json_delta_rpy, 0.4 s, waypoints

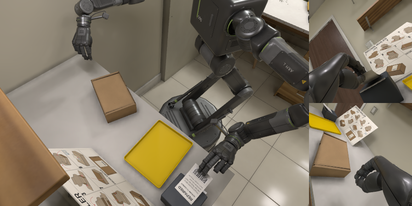R 609 -112 978, 9 23 -97, 36 90 24, 0, tips 16 42 123, 24 50 125, 6 49 125, -10 41 60, -22 41 55. L 330 559 948, 80 39 -46, -41 -20 -89, 0, tips 16 -43 123, 26 -52 125, 8 -53 125, -10 -40 63, -21 -39 57. Base. Camera 572 712 1664, -20 -55 -81, -94 33 1

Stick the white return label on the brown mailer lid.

{"right": {"position": {"x": -0.7, "y": -0.1, "z": 0.2}, "rotation": {"roll": 0.0, "pitch": -0.1, "yaw": 0.0}, "grip": 0.01, "thumb": {"thumb_x": -0.4, "thumb_y": 1.3, "thumb_z": -1.1}, "index": {"index_x": -0.2, "index_y": -1.1, "index_z": -0.2}, "middle": {"middle_x": -0.1, "middle_y": -0.8, "middle_z": -0.5}, "ring": {"ring_x": -0.3, "ring_y": 0.0, "ring_z": -0.9}, "little": {"little_x": 1.0, "little_y": 0.1, "little_z": -0.7}}, "left": {"position": {"x": -22.3, "y": -9.0, "z": 66.0}, "rotation": {"roll": 0.1, "pitch": -0.2, "yaw": 0.3}, "grip": 0.01, "thumb": {"thumb_x": 3.3, "thumb_y": -30.1, "thumb_z": -17.2}, "index": {"index_x": -6.8, "index_y": 16.1, "index_z": -8.2}, "middle": {"middle_x": -3.4, "middle_y": 16.0, "middle_z": -9.3}, "ring": {"ring_x": 0.0, "ring_y": 0.0, "ring_z": -3.5}, "little": {"little_x": 0.3, "little_y": -0.4, "little_z": -3.1}}, "base": {"forward": -0.3, "left": -0.4, "turn_left": 0.0}}
